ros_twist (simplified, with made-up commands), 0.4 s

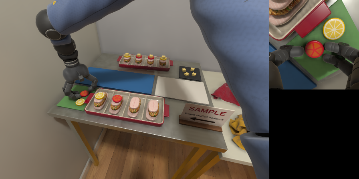R 636 248 15, 1 -3 -100, -54 84 -3, 43, tips 0 -34 158, 15 32 160, -15 32 160. Base. Head -2 41. Camera 140 -4 475, 75 -3 -66, -4 -100 0

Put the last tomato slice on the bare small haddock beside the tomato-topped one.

twist: {linear: {x: 0.000, y: -0.001, z: -0.001}, angular: {x: 0.00, y: 0.00, z: 0.00}}
gripper: {position: 0.031}
thumb: {thumb_x: 0.000, thumb_y: 0.013, thumb_z: 0.000}
index: {index_x: 0.000, index_y: -0.015, index_z: 0.000}
middle: {middle_x: 0.000, middle_y: -0.013, middle_z: 0.000}
cmd_vel: {linear: {x: 0.000, y: 0.000}, angular: {z: 0.000}}
head: {pan: 0.00, tilt: 0.00}
